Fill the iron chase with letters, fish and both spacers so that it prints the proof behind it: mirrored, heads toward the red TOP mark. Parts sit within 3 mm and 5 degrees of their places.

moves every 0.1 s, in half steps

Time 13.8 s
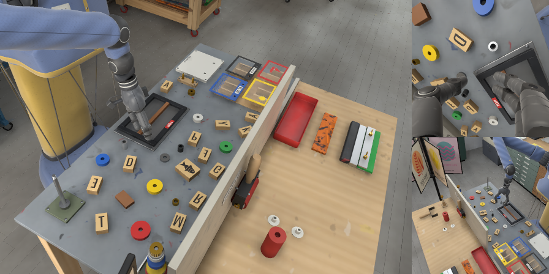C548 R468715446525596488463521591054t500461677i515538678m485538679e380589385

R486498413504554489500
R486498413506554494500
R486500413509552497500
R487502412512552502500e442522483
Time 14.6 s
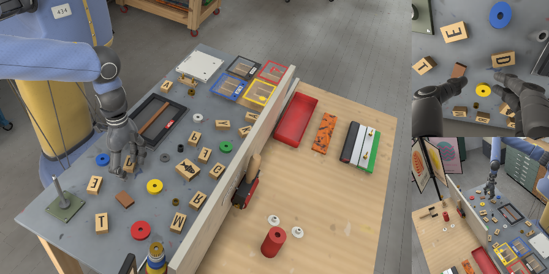C548 R462717406514598488543505590054t500461677i515538678m485538679e356597377

R490510423517544514500
R491516438515536513500
R495518458511528512500e514514496
R497516476506518508500e515510499
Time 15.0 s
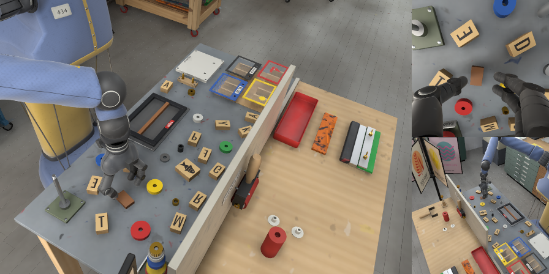C548 R459721392502600499567500575054t500461677i515538678m485538679e357601376

R498512487503508505500e507508498
R497506497
hold
hold
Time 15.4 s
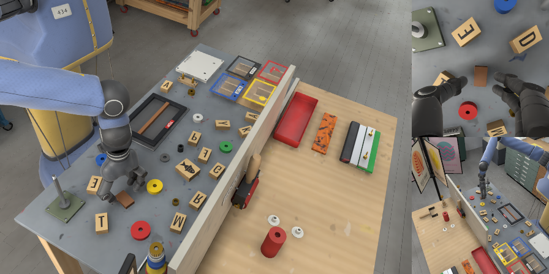C548 R459723390500600500569500572054t500461677i515538678m485538679e358602376

hold
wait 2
R501496503
hold
hold
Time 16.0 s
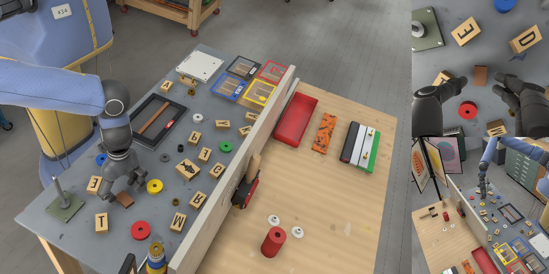C548 R459723390500600500569500572054t500461677i515538678m485538679e358602376

hold
R499514502500502500500t500506500i500494500m500494500
R501530504
R501536504t500506500m500494500
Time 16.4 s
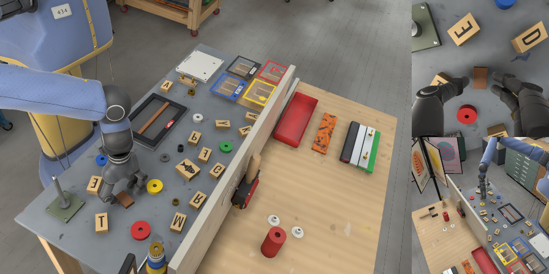C548 R459728390500600500570500572045t500466677i515533678m485533679e359604376

R499532504t500506500i500494500m500494500
R499522504t500506500i500494500m500494500
R499508502t500506500i500494500m500494500
Rt500506500i500494500m500494500
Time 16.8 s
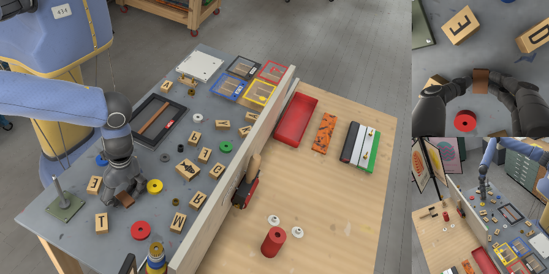C548 R459732390500600500570500572033t500472677i515527678m485528678e360607375

Rt500506500i500494500m500494500
Rt500502499i500499499m500499499
R499504504t500505498i500497499m500497499
Rt500509497i500495498m500494498
Rt500511497i500493498m500493498
hold
R499500504m500493498
R499496504i500493498
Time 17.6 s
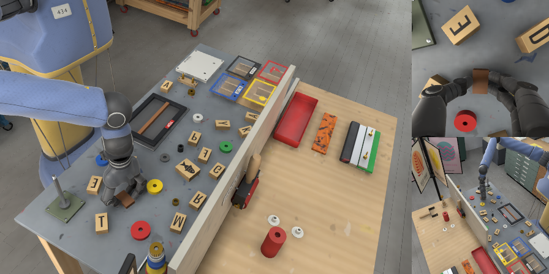C548 R459732390500600500570500572030t500474677i515525678m485526678e360607375

R499486504
R499466508499500497500e489484503
R499450515497500497500
R501442530494498494500
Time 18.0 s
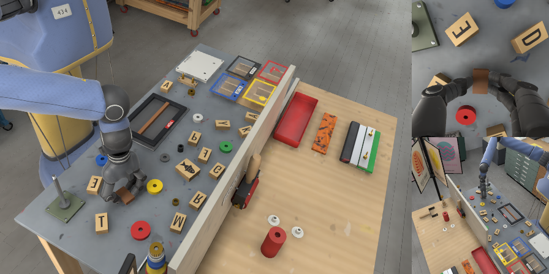C548 R459726391501600499570500572029t500474677i515526678m485526678e358603376

R501446547489496488500
R503458566486494485500
R504474585486494485500e501484504
R506484597488492486500e513486504
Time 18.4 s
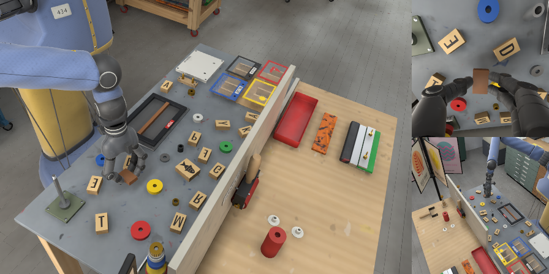C548 R460717404512599489567500574029t500474677i515526678m485526678e356599377

R508492604490492486500e526492504
R505496605492492487500e535490507
R505496605494492487500e540490507
R505496605499490491500e547494509
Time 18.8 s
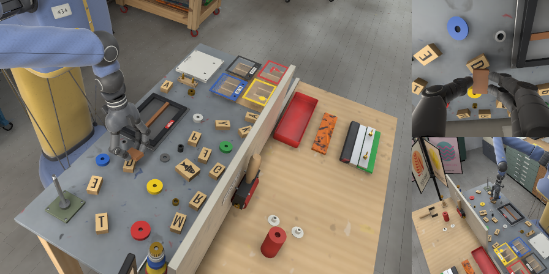C548 R462716427523596483562499578029t500474677i515526678m485526678e365595379

R505496605502490494500e556492514
R508496604504492499500e565486519
R510498604506492502500e572486524
R509500602508490507500e575490529
